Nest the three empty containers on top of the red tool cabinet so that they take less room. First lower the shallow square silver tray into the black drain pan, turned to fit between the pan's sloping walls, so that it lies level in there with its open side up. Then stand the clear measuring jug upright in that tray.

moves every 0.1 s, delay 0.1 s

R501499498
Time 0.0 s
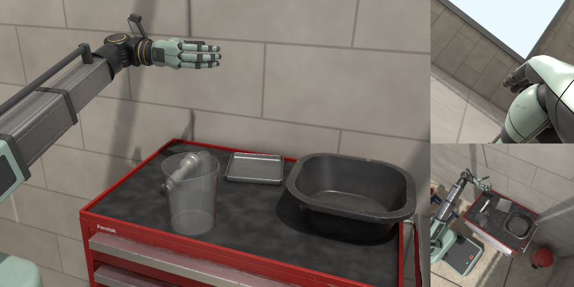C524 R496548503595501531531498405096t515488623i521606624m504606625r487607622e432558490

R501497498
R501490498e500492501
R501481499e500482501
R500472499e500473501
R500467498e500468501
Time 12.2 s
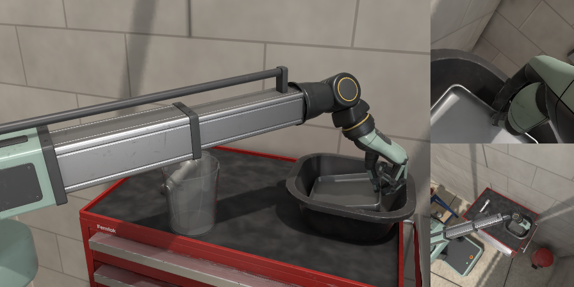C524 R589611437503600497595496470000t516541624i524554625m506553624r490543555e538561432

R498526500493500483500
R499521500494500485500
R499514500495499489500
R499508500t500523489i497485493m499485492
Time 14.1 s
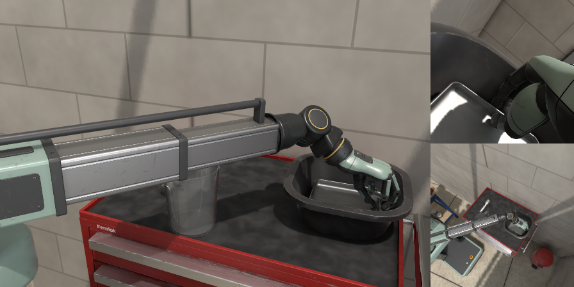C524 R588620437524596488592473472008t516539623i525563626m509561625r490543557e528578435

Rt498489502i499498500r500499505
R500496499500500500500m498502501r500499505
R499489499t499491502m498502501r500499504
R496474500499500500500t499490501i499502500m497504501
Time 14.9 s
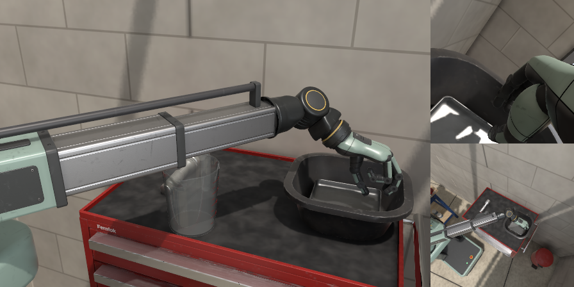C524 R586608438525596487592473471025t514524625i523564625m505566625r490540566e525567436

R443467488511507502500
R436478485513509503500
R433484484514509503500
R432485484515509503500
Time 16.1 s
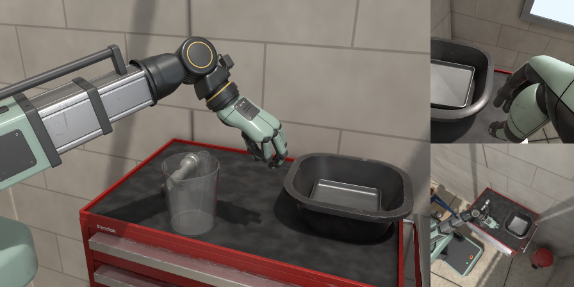C524 R522586426520594527579501439021t515529625i523564625m506565625r490540566e468545413

R436495484518511504500
R447500487517510503500
R465504490513508503500
R482504494509506502500
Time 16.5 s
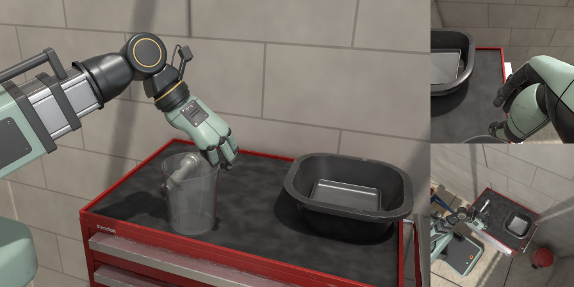C524 R500584422520588543570517431021t515529625i523564625m506565625r490540566e449544403

R494503497
hold
hold
hold
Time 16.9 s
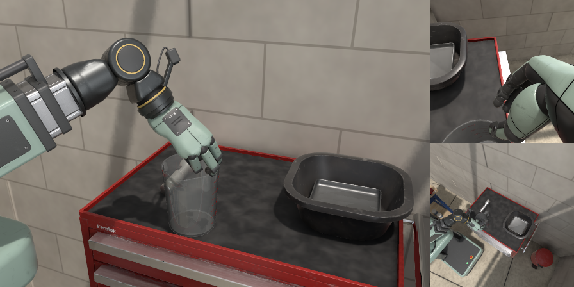C524 R496585421521585548566524429021t515529625i523564625m506565625r490540566e445546400

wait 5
R502506502
R503513505
R504522506
R503528505
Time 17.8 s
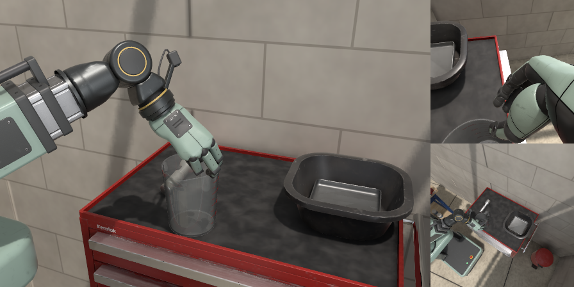C524 R496587422521585548566524429021t515529625i523564625m506565625r490540566e445547401

R502527503
R501523501
R501514499
hold
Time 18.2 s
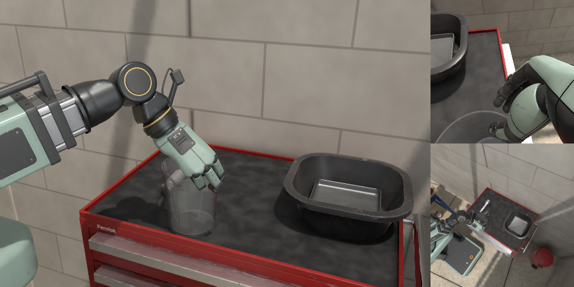C524 R497596424521585548566524429021t515529625i523564625m506565625r490540566e446554402

hold
hold
hold
R500500499t500505500i500496500m500496500
R500501499t500507500i500495500m500495500
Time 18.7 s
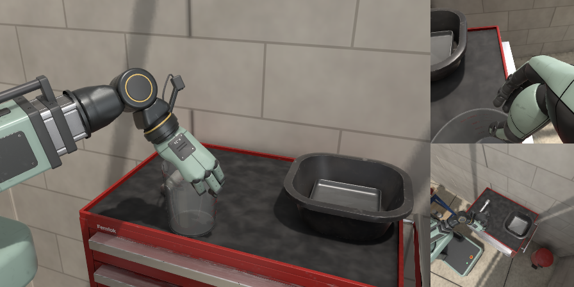C524 R497598424521585548566524429020t515529625i523564625m506565625r490540566e446555402

Ri500495500m500495500
Rt500507500i500494500m500495500
Rt500506500i500494500m500495500
Rt500506500i500494500m500495500
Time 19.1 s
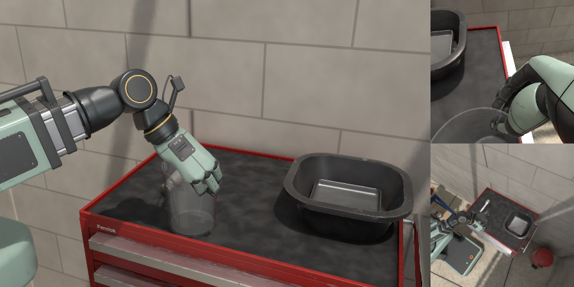C524 R497598424521585548566524429006t515537625i524558626m506559626r490540566e446556402

Rt500501499i500494500m500494500
Ri500498500m500494500
Rt501513495i499495497m500496497r500500499
R500498499t503526490i498491496m499493495r500500497
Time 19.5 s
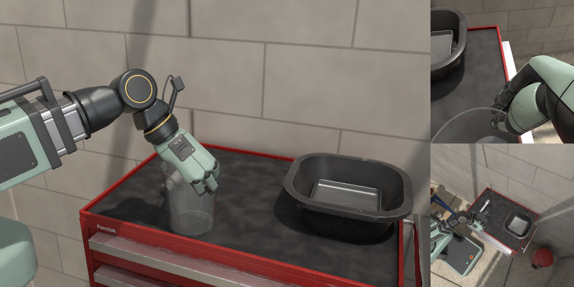C524 R497598424521585548566524429001t515537625i524553626m506554626r490540566e446556402

R500491499t504535484i497488494m499489492
R500481499t504531486i496486494r500500497
R501464499501501500500t504529486m498486492r500500497
R503449499501503501500
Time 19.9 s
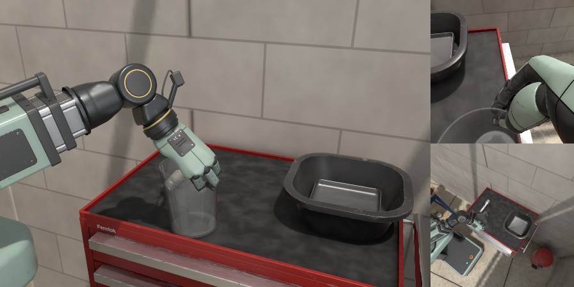C524 R497595424521585548566524429000t514542624i523553625m508555625r490540562e446554402

R516444499501505501500r500500497
R532447501500506500500
R549458502500507500500i498485493r500501497
R559468502500507500500
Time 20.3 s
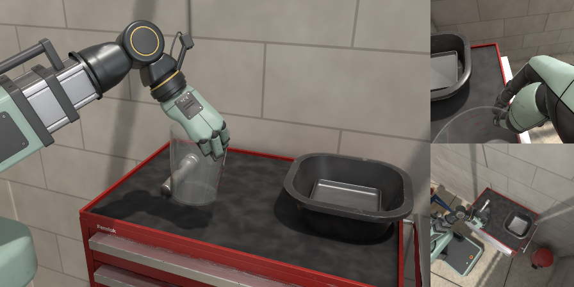C524 R501579424523585548563524426000t513541624i522554626m501554624r490540559e451540404

R565477502501507500500
R567482503501507500500r500501498
R568485503500506500500
R568488503500506500500
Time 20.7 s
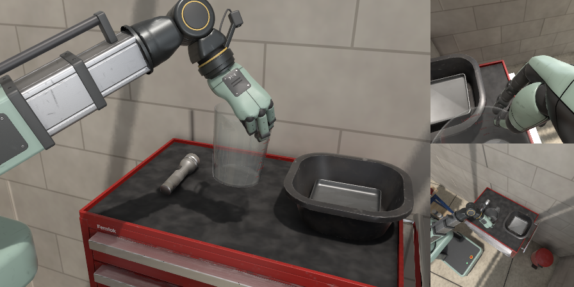C524 R525570426527585545556525421000t513541624i521554625m501554624r490542556e470531410

R569490503500506500500
R569491502500507499500
R569492503500507499500
R568494502501508499500
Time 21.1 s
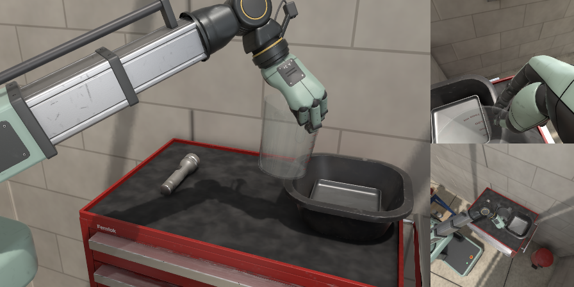C524 R545567427530585543551524417000t513541624i521554625m501554624r490542556e493527415

R567499503501508500500t504529486i499484493r500501500
R563503502501508500500
R548509501500507500500
R531512500500506500500
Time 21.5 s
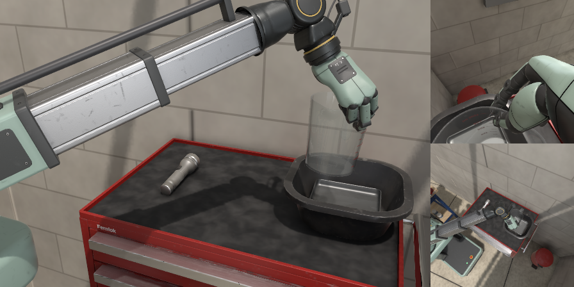C524 R571567428534585540542524413000t514541624i525553625m501554624r490543556e515526420

R514509500
hold
hold
Ri495485492m504486492
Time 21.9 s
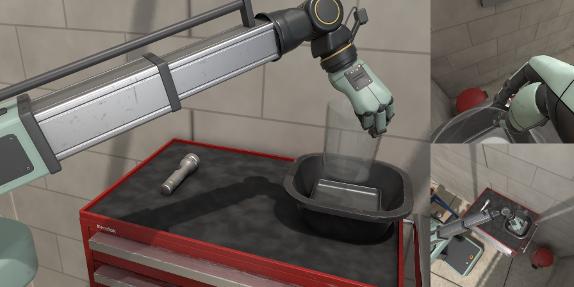C524 R576570429536585538539524411000t514541624i525552625m501554624r490543556e523528422

hold
hold
hold
hold
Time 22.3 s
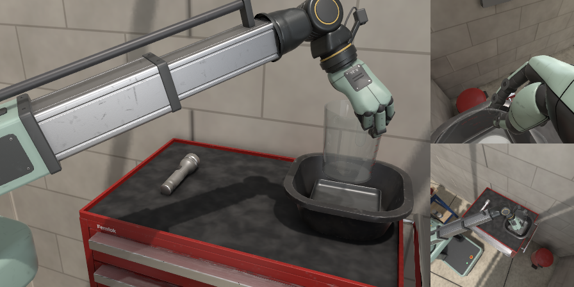C524 R576570429536585538539524411000t513540625i527550624m501554625r490543556e523528422

Ri492486493m504484491
hold
hold
R500505499501500500500i493485492m501486492
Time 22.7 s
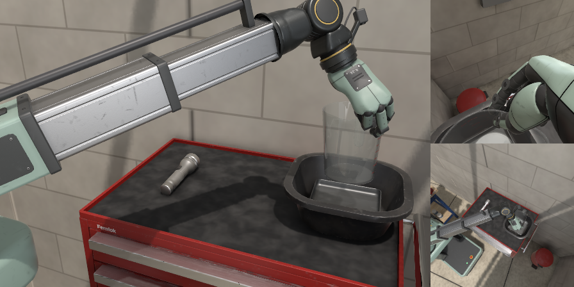C524 R576570429536585538539524411000t513540625i526550624m504555625r490543556e523528422

R501514499
R503529500502500500500
R505539500503500500500t506531485i497486493m502485491
R504543500
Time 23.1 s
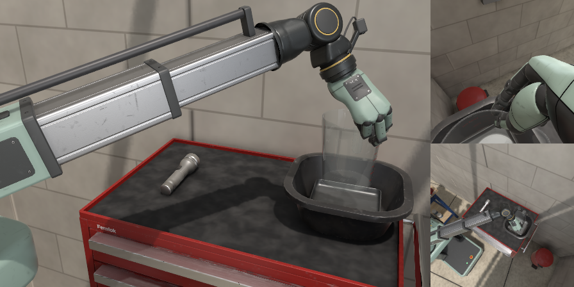C524 R577576429536585539539525411000t512540624i522551624m503555625r490543556e523532422

R503540499i498487494m502484491
R501531499i500488495
R501522499m501486493
R500512499t508530486m497491496
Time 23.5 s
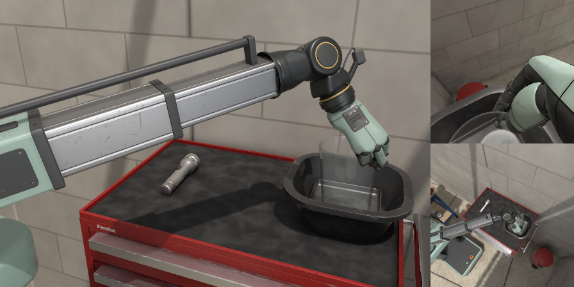C524 R578588429536584541539526412000t511541624i520551624m508554624r490543556e524544421

hold
Rt510530485i499488494m500486492
hold
hold
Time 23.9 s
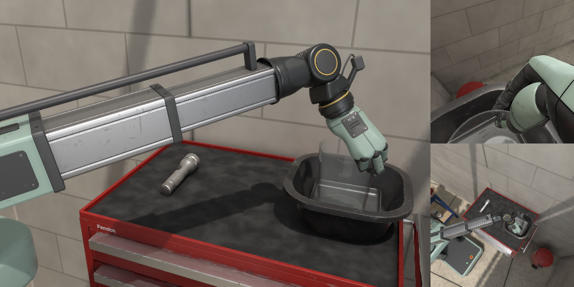C524 R578591429536584541539526412000t511541624i521551625m505555625r490543556e524547421

Rt505516495i500494498m501493497
R500499499t500501500i500500501m501500500
Rt500499500i500501500m501501500
hold
Rt501500499i500501499m500501500
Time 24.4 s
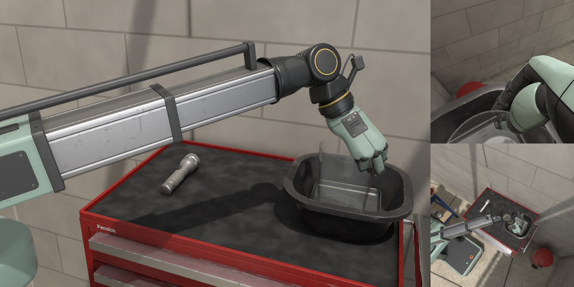C524 R578591429536584541539526412000t510539625i521552625m506556625r490543556e524547421

R500498498t501502500i500499500m500499500
R500493498t501498500i499503500m499503500
R500485498
R497473497t502493499i500507500m500507500r500499503
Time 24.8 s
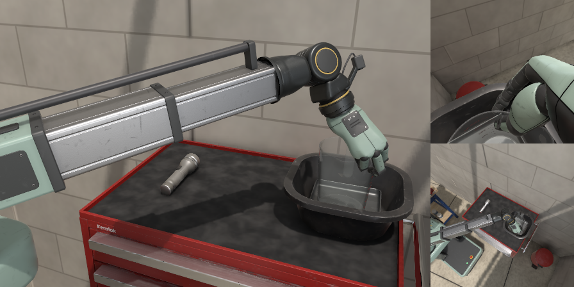C524 R578591429536584541539527412003t510538624i521554625m505558625r490543556e524547421

R493463496t503491500i502510501m501508500r500499505
R481458492t503489500i502512501m501510500r500499505
R470458488t502489500i502512500m501511500r500499506
R462460485t501489500i501512500m500511500r500499505
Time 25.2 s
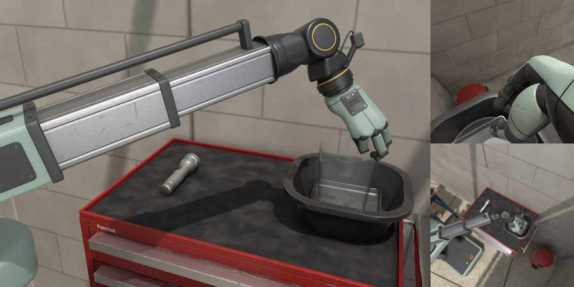C524 R575579428536584541539527412023t514528624i522565625m506568625r490542561e522538420

R462463484t501489500i501512500m500511500r500499504
R469471487t501489500i501512500m500511500r500499502
R478480491t501489500i501511500m500511500
R489489495t500488500i500511500m500511500
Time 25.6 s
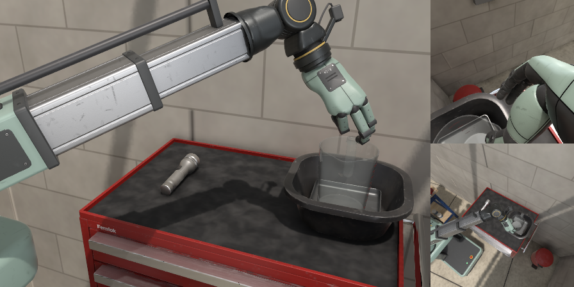C524 R563567423536584541539527412051t515515624i523580625m506582625r490540565e510527416

R495495497t500488500i500511500m500511500
Rt500488500i500511500m500511500
Rt500489500i500509500m500511500
Rt500489500i500511500m500511500
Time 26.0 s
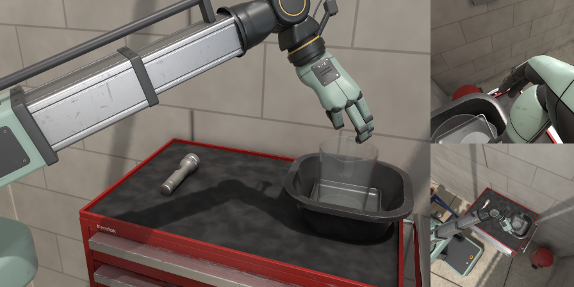C524 R561566423536584541539527412080t515500624i524594625m506596625r490540566e507525415

Rt500490499m500509500
hold
Ri500503499
hold
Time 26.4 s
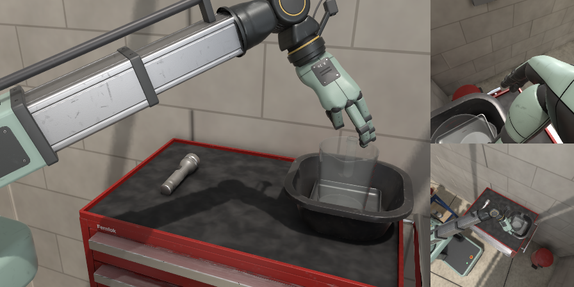C524 R561566423536584541539527412096t515489623i524604625m506606625r490540566e507525415

Rt500499500
hold
hold
hold
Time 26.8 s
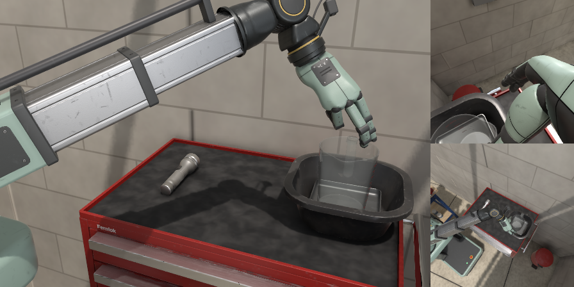C524 R561566423536584541539527412096t515488623i524606624m506606625r490540566e507525415

hold
hold
hold
hold
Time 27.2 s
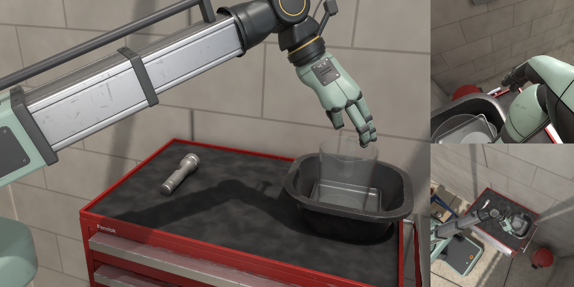C524 R561566423536584541539527412096t515488623i524606624m506606625r490540566e507525415

done
